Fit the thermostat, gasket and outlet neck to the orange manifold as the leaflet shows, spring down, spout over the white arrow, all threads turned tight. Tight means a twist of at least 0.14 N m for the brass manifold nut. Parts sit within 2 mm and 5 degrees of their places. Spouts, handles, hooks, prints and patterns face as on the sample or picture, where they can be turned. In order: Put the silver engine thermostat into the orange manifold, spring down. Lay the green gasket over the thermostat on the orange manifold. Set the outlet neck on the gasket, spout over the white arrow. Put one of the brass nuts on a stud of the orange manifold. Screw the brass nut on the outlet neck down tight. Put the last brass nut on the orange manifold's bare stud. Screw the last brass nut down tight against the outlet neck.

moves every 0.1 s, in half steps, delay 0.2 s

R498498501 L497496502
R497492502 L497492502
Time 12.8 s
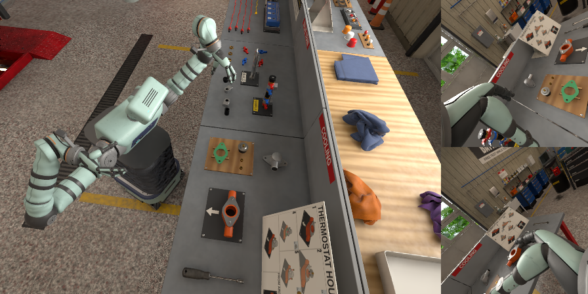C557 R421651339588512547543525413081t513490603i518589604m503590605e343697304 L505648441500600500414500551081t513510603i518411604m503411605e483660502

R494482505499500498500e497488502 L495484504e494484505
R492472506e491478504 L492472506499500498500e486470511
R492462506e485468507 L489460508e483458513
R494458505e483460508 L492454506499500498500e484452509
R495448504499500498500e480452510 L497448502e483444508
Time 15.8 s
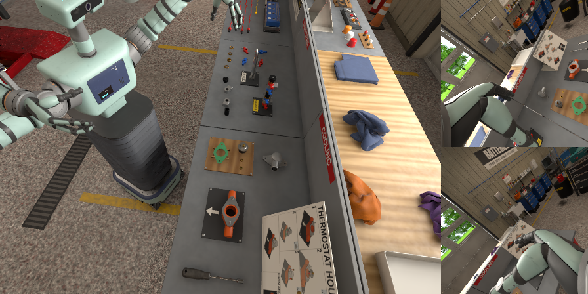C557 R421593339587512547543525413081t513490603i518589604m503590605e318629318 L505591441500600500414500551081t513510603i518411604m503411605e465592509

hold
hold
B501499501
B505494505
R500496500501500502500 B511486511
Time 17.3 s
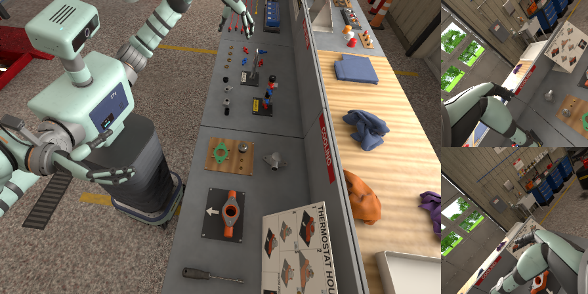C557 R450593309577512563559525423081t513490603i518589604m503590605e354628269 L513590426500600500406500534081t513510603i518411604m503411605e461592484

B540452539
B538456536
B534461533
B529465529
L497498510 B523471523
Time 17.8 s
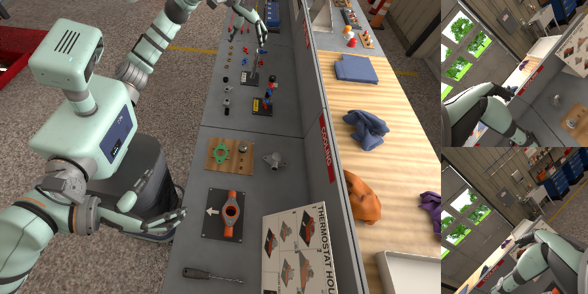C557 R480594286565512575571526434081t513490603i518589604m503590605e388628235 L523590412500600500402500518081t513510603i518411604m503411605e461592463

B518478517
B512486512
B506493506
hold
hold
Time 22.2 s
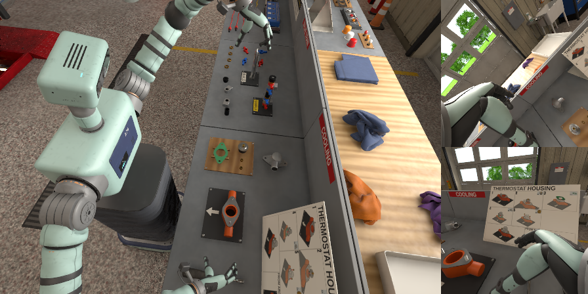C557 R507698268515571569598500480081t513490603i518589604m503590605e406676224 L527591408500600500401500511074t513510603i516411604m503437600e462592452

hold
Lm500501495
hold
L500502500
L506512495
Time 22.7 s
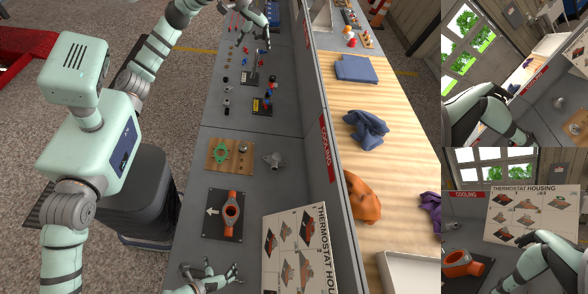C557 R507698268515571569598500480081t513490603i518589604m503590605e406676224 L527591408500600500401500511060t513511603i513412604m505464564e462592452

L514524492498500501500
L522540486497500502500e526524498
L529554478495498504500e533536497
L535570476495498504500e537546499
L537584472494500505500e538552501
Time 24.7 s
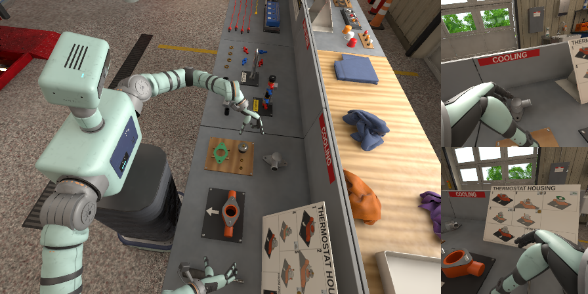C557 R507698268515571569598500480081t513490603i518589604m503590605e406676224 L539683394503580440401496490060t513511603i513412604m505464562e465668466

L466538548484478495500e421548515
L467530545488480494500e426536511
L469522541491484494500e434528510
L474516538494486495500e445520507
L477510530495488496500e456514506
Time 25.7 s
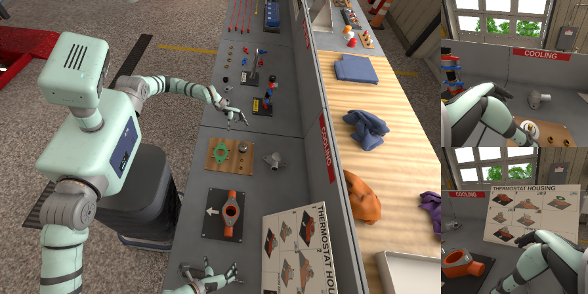C557 R507698268515571569598500480081t513490603i518589604m503590605e406676224 L527696412528564428407500464060t513511603i513412604m505464562e431686473

hold
hold
L497496500
L496494501
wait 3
L503506498t500495501i500505501
L505514494t500490501i500511501
L507518492t500488501i500512501
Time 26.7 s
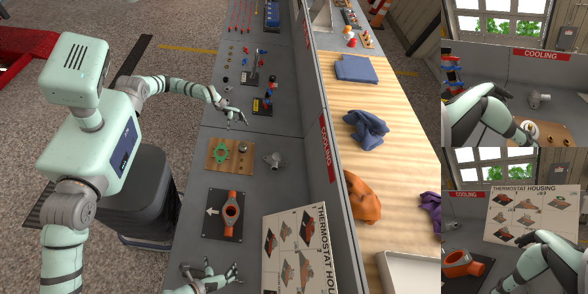C557 R507698268515571569598500480081t513490603i518589604m503590605e406676224 L527696412528564428407500464060t513511603i513412604m505464562e431686473

L508522494t500487500i500509499
L507522492t500488500i500508499
L507522492t500488500i500510500
L508520494t500496500i500505500
L508520494502498499500t500489499i500511499m500500499
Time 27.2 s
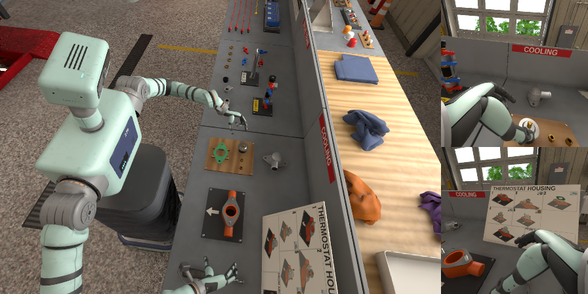C557 R507698268515571569598500480081t513490603i518589604m503590605e406676224 L529701411527564428407500464039t513497605i513426605m505464562e432690470

L507522492t499500500i500502500m500499500
L507522492500500500500t500497500i500504500
L508520494t500499500i500502500
L506514495t502482497i502519496m500500498
L503508498t500499500i499501500m500501500
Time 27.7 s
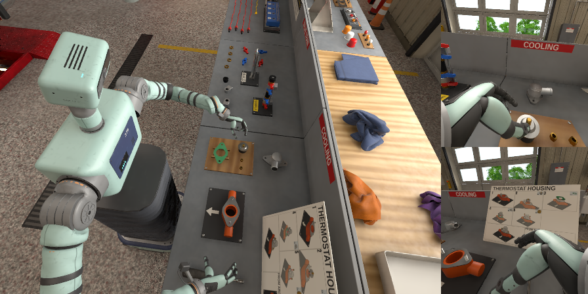C557 R507698268515571569598500480081t513490603i518589604m503590605e406676224 L531708408528564429407500463023t513486604i513437605m505463562e433694466

Lt500492499i500506499
Lt499506501i498491502m500500501
hold
hold
L499504496i500498500
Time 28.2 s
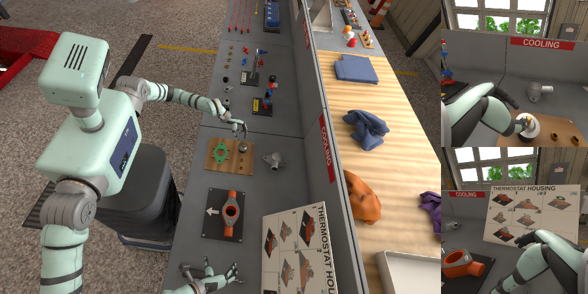C557 R507698268515571569598500480081t513490603i518589604m503590605e406676224 L533711408528564429407500464012t513479604i513444605m505464562e434695465

L502512489
L505518484
L507522480t500497500i500504500
L505520481t500495500i500505500
L503514488t500495500i500505500
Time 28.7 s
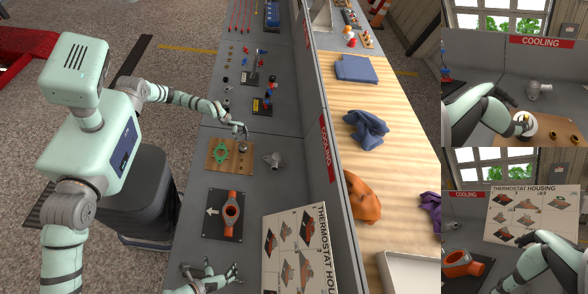C557 R507698268515571569598500480081t513490603i518589604m503590605e406676224 L534714405528564429407500463019t512483604i513439605m505463562e434697462

L500506493t500495500i500506500
Lt500496500i500506500
Lt500496500i500506500
Lt500496500i500506500
Lt500496500i501506500
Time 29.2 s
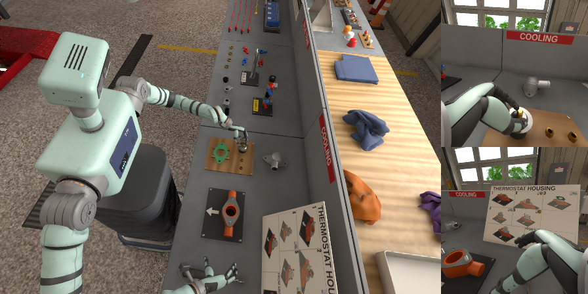C557 R507698268515571569598500480081t513490603i518589604m503590605e406676224 L535718402528564429407500463010t513477604i513446606m505463562e435700459

Lt500496500i501507500
Lt500496500i500503500
Lt500499500i501504499
Lt500495498i501509496m500500499
Lt501491496i502511495m500500497
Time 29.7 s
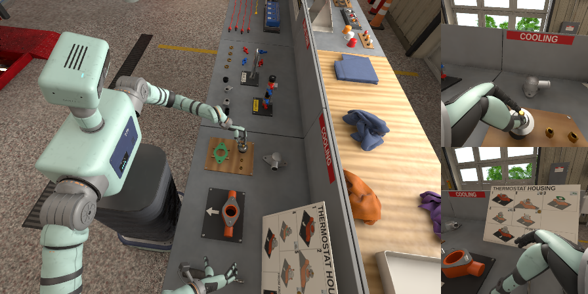C557 R507698268515571569598500480081t513490603i518589604m503590605e406676224 L535718402528564429407500463003t513473605i513451607m505463562e435700459

L497496500t501488496i502512495
L497486500m500500497
L498472501t501489497m500500497
L498456501
L498446501m500500497
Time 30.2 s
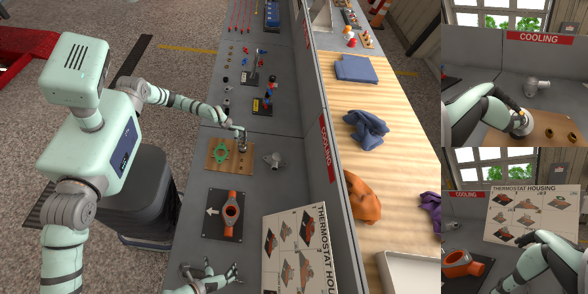C557 R507698268515571569598500480081t513490603i518589604m503590605e406676224 L535717402528564429407500463001t512472604i513453606m505463559e436700459

L498452501
L498466501
L498480501m500500498
hold
hold
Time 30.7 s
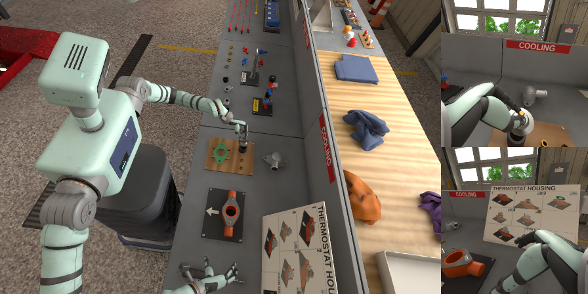C557 R507698268515571569598500480081t513490603i518589604m503590605e406676224 L535707402528564429407500463001t512472604i513453606m505463556e439696462

Lt502489497i502511496m500499498
L498496497
L496490488
L492480473498504501500
L490470447498506501500
L486466423498508501500
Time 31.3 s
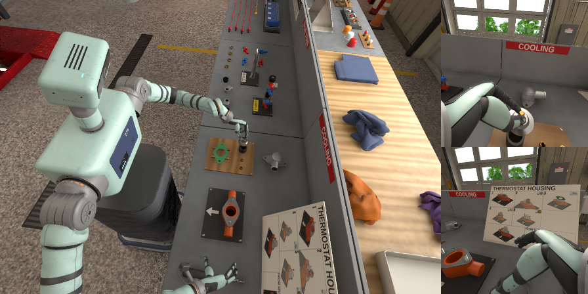C557 R507698268515571569598500480081t513490603i518589604m503590605e406676224 L535705401528564429407500463002t513472604i514453606m505462553e439696462

L481470406498510501500
L480478397498510501500
L480486395498512501500
L478492396498512501500
L478496396498510501500
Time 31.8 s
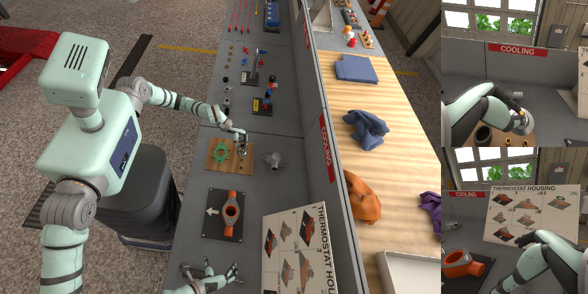C557 R507698268515571569598500480081t513490603i518589604m503590605e406676224 L531698382522564426405498470002t513472604i514453606m505462553e449700452

L478498396500510503500
L480496397500510503500
L480496397498510501500
L478496396498510501500e525500428
L480496397498510501500
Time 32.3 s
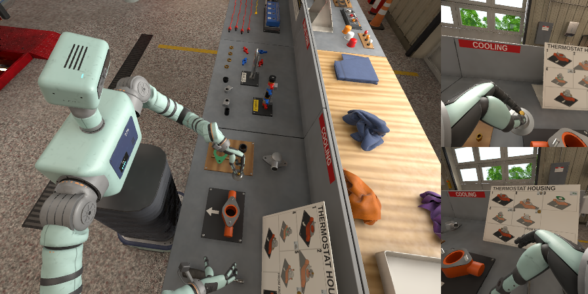C557 R507698268515571569598500480081t513490603i518589604m503590605e406676224 L525698350513564424402496480002t513472604i514453606m505462553e458705432

L480500405498510501500
L483508418498510501500e521490449
L487524447e513492477
L495542476
L496548495
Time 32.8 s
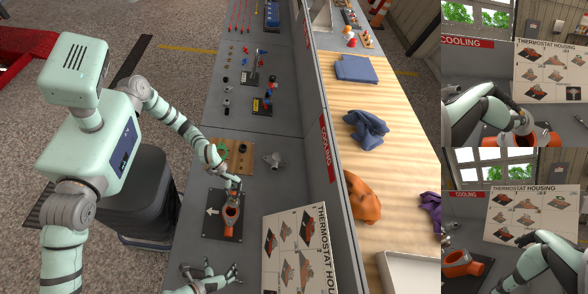C557 R507698267515571569598500480081t513490603i518589604m503590605e406676224 L520699322505564423401495490002t513472604i514453606m505462553e464704413

L497544502
L498532504500502500500
L500520503
L500508503
hold
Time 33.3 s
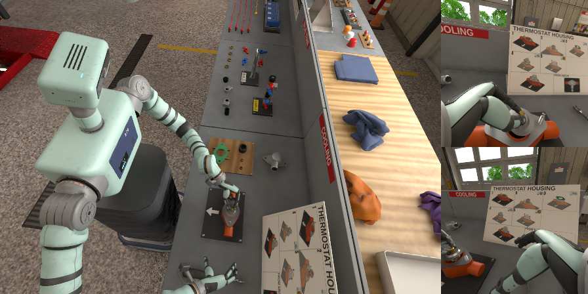C557 R507698268515571569598500480081t513490603i518589604m503590605e406676224 L519711318504563423401495491002t513472604i514453606m505462553e461706413

hold
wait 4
L498496504
hold
hold
hold
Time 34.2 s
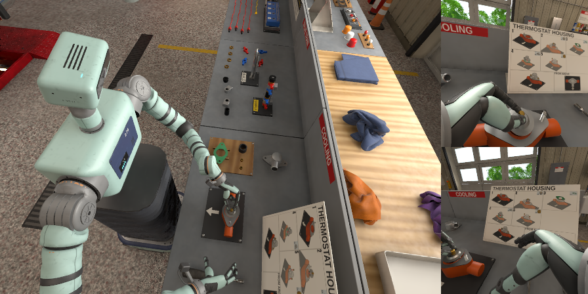C557 R507698267515571569598500480081t513490603i518589604m503590605e406676224 L519712318503563423401494491002t513472604i514453606m505462553e461706414

L498500504
L499502506501498502500
hold
hold
hold
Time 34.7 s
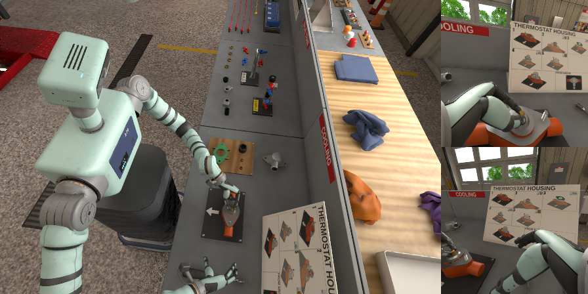C557 R507698267515571569598500480081t513490603i518589604m503590605e406676224 L519713319504564423401494490002t513472604i514453606m505462553e461706414

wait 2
L497498502
L496500501
L498502501502500499500
L498502501
L498502501
L498502501
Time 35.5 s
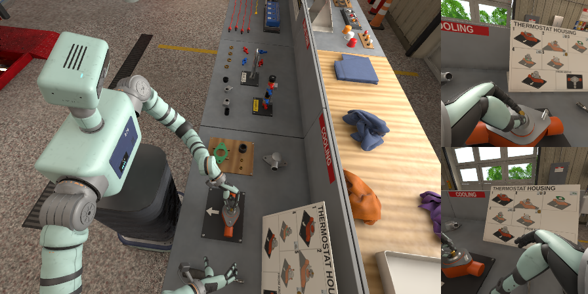C557 R507698267515571569598500480081t513490603i518589604m503590605e406676224 L519714319504565424401494490002t513472604i514453606m505462553e460706413

Lt503489496i502510496
hold
hold
hold
hold
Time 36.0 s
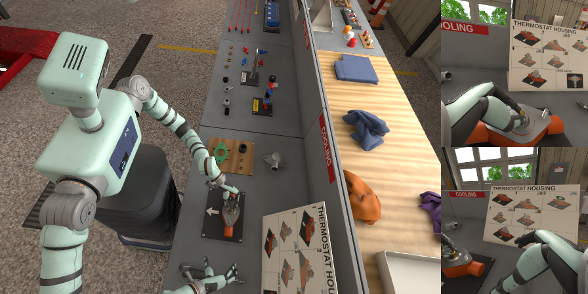C557 R507698267515571569598500480081t513490603i518589604m503590605e406676224 L519714319504565424401494490002t514472604i515453606m505462553e460706413

Lt501495498i500506498
Lt500500501i499500500
Lt500501500i500499500
Lt500501500i500498500
Lt500502500i500498500
Lt500502500i500497500
Lt500503500i500496500
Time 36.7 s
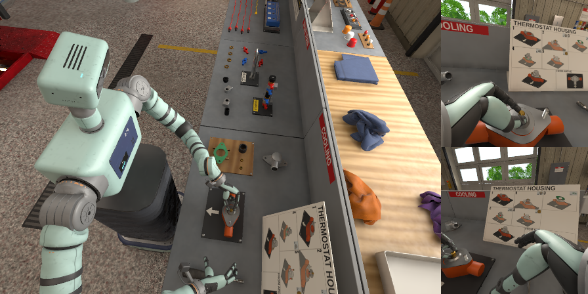C557 R507698267515571569598500480081t513490603i518589604m503590605e406676224 L519714319504565424401494490004t514474604i514451606m505462553e460706413

Li500495500m500500502
Lt499500500i499496500m500501506
Lm500500505
L498490504t500503500i499495500m500500504
L498478507t500509500i499490500m500501504
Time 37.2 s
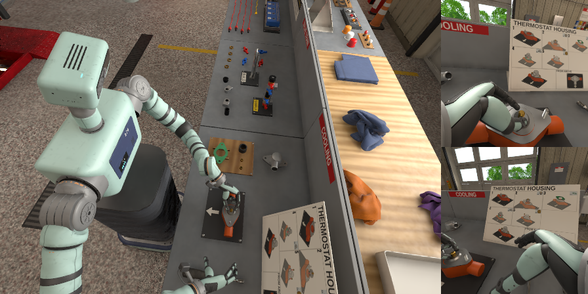C557 R507698267515571569598500480081t513490603i518589604m503590605e406676224 L519714319504565424401494490010t513476604i514446606m505463556e460706413

L497464512t500515500i500486499
L497450520500502500500t500518500i500483499m500501503e518488514
L495450536t500519500i500482500m500500502e517486529
L490464560502504499500t500519499i500482499
L488482580503506498500t500516498i500485498
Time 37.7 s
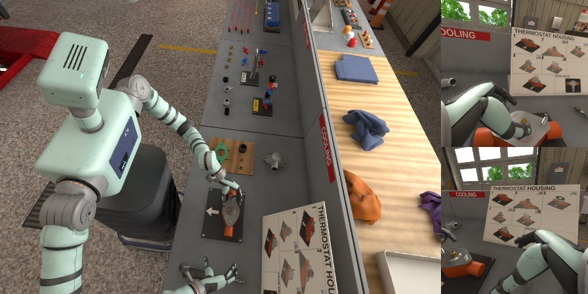C557 R507698267515571569598500480081t513490603i518589604m503590605e406676224 L519706322503565424401494491032t513491605i513429605m505464561e462705415

L486496594504506499500
L484502601504508499500t500506499i500495499
L485506602504508499500
L485506602506508498500
L485506602506508498500
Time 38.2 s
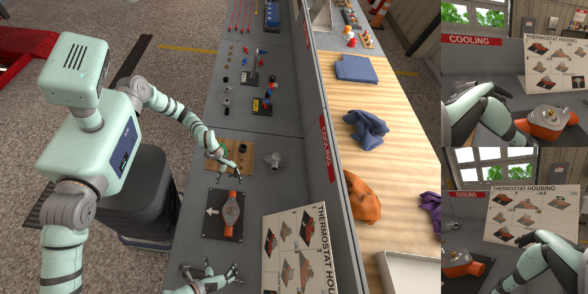C557 R507698268515571569598500480081t513490603i518589604m503590605e406676224 L515703346500567426400496496061t513510603i513411604m505463562e459703435

L485506602504508499500
L485506602504508499500
L485506599506506498500
L485504599506506498500
L485506599504508499500
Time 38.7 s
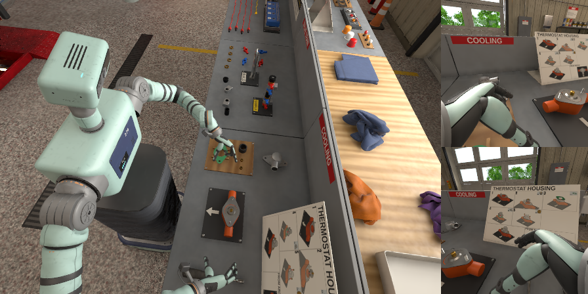C557 R507698268515571569598500480081t513490603i518589604m503590605e406676224 L512706374496571429400498503061t513511603i513411604m505463562e447693461

L486506597504508499500
L488510580505506496500
L490520553503504498500
L492530529504504499500
L493534508504504499500
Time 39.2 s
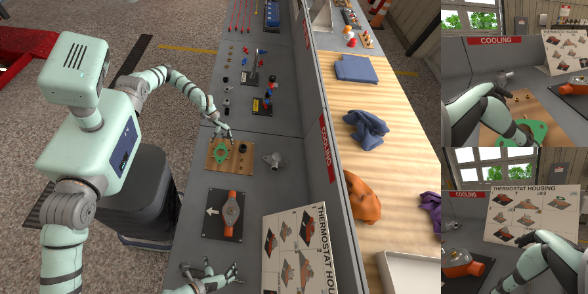C557 R507698268515571569598500480081t513490603i518589604m503590605e406676224 L508709398494574433400500509061t513511603i513411604m505463562e433674479

L496530495502504499500
L498526491
L498518494502502499500
hold
L497498500
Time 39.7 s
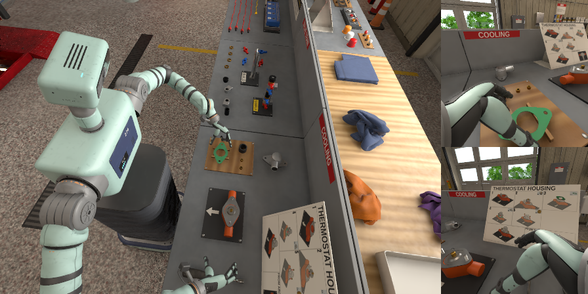C557 R507698268515571569598500480081t513490603i518589604m503590605e406676224 L507718399492575434401500512061t513511603i513411604m505463562e431676479

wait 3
L498506494
L497516490
L497524487500498500500
L497528482
L497526482
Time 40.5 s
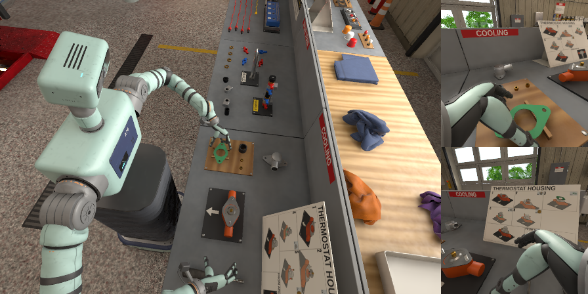C557 R507698268515571569598500480081t513490603i518589604m503590605e406676224 L507720398492576435401500513061t513511603i513411604m505463562e431679477

L497518487
L498508494500500503500
hold
L498498501
Lt500497501i500503501
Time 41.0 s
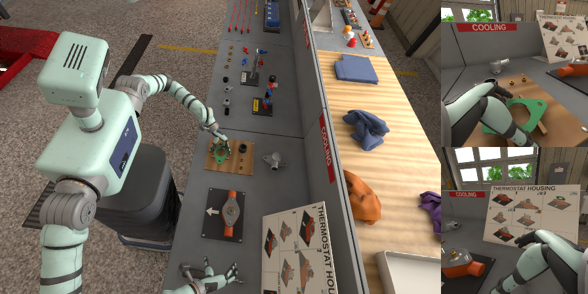C557 R507698268515571569598500480081t513490603i518589604m503590605e406676224 L507727394492575435401499512061t513511603i513411604m505463562e431685473

Lt500495501i500505501
Li500504501
Lt500495501i500505501
Lt500494500i500507500
Lt500494500
Li500505500
